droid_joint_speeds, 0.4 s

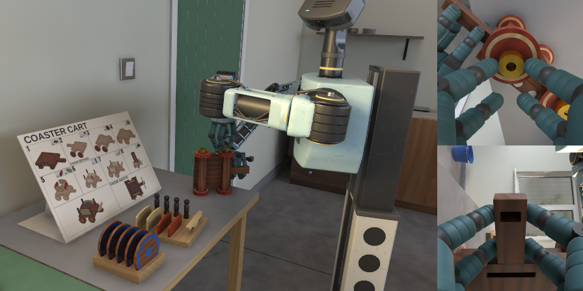R joints 71 62 -122 86 -3 86 41, 305 -190 76, -40 91 0, 0 0 100, 19, tips 18 -17 130, 19 18 130, -19 18 130, -19 -17 130. L joints 93 -12 -88 78 -88 91 156, 367 -153 174, 0 0 -100, 40 92 0, 21, tips 19 19 130, 19 -18 131, -19 -14 131, -19 15 131. Torso joints 683. Base. Camera 157 1051 533, 17 -94 -28, -98 -20 5

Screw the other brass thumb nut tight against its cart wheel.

[0.00, 0.00, 0.00, 0.00, 0.00, 0.00, 0.00, 0.96, 0.000, 0.000, 0.000, 0.000, 0.000, 0.000, 0.000, 0.000, 0.000, 0.000, 0.000, 0.000, -0.01, -0.08, 0.00, 0.00, 0.00, 0.01, -1.94, 0.98, -0.002, -0.026, -0.012, 0.000, 0.041, -0.021, 0.000, 0.038, -0.019, 0.000, -0.037, -0.019, 0.000, 0.000, 0.000, 0.000]
